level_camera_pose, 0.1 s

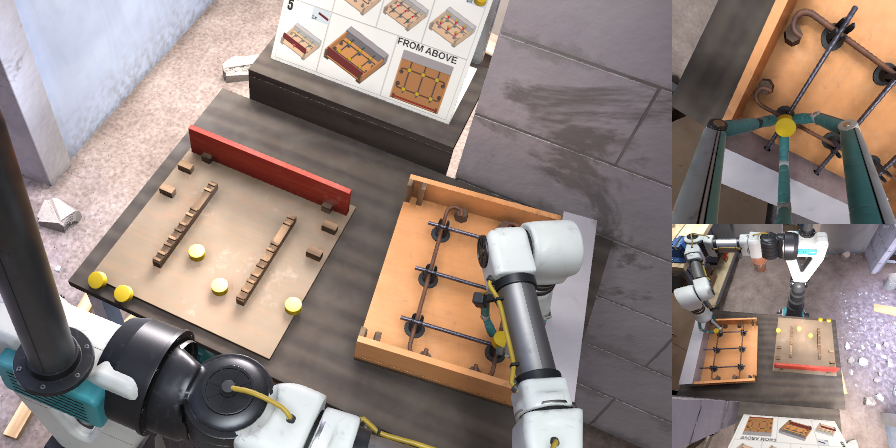R 363 1158 581, 1 100 0, 29 0 96, 26, tips 0 -18 199, 18 11 199, -17 10 199. Base. Camera 1243, 5 82 57, 100 -6 0
R591790395501600500529500596026t500500500i500500500m500500500 B500500500

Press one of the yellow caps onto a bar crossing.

R591791395501600500529500596011t500508498i485493495m515494495
